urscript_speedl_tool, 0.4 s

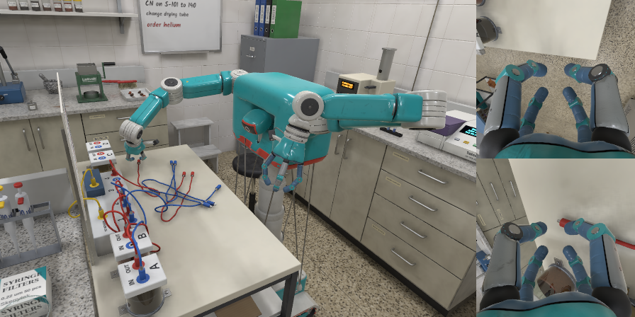R -428 600 1229, -17 77 62, -54 45 -71, 34, tips 0 -24 123, 24 0 123, 0 24 123, -24 0 123. L 119 405 682, -26 95 -16, 25 22 94, 34, tips 0 24 123, 23 0 123, 0 -24 123, -23 0 123. Base. Camera 649, 2 44 90, 100 -4 0

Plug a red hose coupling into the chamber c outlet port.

speedl(in_tool([0.031, 0.019, 0.069, 0.05, 0.05, 0.07]), a=5) # right
rq_move(187) # right
set_thumb([0.000, 0.000, 0.000]) # right
set_index([0.000, 0.000, 0.000]) # right
set_middle([0.000, 0.000, 0.000]) # right
set_ring([0.000, 0.000, 0.000]) # right
speedl(in_tool([0.000, 0.000, 0.000, 0.00, 0.00, 0.00]), a=5) # left
rq_move(185) # left
set_thumb([0.000, 0.000, 0.000]) # left
set_index([0.000, 0.000, 0.000]) # left
set_middle([0.000, 0.000, 0.000]) # left
set_ring([0.000, 0.000, 0.000]) # left
set_base([0.000, 0.000, 0.000])
